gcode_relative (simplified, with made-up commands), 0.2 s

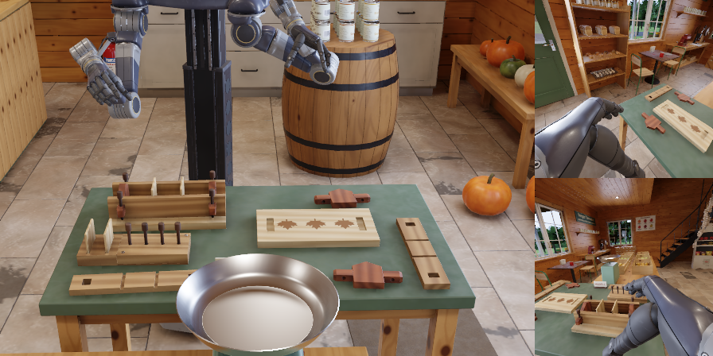R 572 -29 268, 14 75 -65, 93 11 34, 96, tips 15 -12 123, 21 106 124, 4 106 125, -13 107 122, -28 104 102. L 302 457 320, 63 -2 -78, -6 -100 -3, 96, tips 15 12 123, 21 -106 124, 4 -106 125, -13 -107 122, -28 -104 102. Base. Camera 2271 791 895, -88 -20 -43, -23 97 0

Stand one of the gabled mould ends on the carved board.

T1 G91 G1 X0.1 Y-0.1 Z21.9
T2 G91 G1 X0.0 Y-0.2 Z21.4
